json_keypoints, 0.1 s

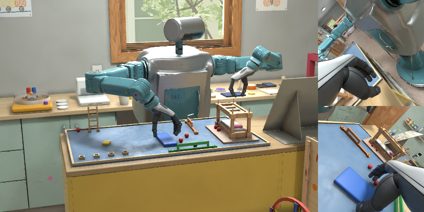R 549 -266 45, 0 0 -100, 14 99 0, 71, tips 15 4 125, 24 90 126, 6 90 125. L 338 223 120, 0 0 -100, 23 97 0, 22, tips 15 -28 124, 23 -65 125, 6 -65 125. Base. Camera 2159 -974 591, -89 38 -24, 39 92 -1
{"right": {"points": [549.0, -266.3, 165.0, 543.0, -311.1, 44.8, 555.5, -220.6, 45.2], "thumb": [15.0, 3.5, 124.6], "index": [23.9, 89.9, 125.6], "middle": [6.4, 90.0, 125.3]}, "left": {"points": [338.0, 223.9, 240.4, 342.8, 243.9, 120.4, 333.0, 203.0, 120.5], "thumb": [15.3, -28.3, 124.4], "index": [23.5, -65.4, 125.2], "middle": [6.5, -65.3, 125.0]}, "base": [0.0, 0.0, 0.000]}

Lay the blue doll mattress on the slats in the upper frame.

{"right": {"points": [549.0, -266.1, 163.5, 543.0, -311.0, 43.3, 555.5, -220.6, 43.6], "thumb": [15.1, 3.7, 124.6], "index": [23.9, 90.1, 125.6], "middle": [6.3, 90.2, 125.3]}, "left": {"points": [337.9, 224.0, 240.5, 342.8, 244.2, 120.5, 332.9, 202.9, 120.6], "thumb": [15.4, -28.1, 124.4], "index": [23.5, -64.8, 125.7], "middle": [6.5, -65.5, 124.9]}, "base": [-0.1, -0.1, 0.000]}
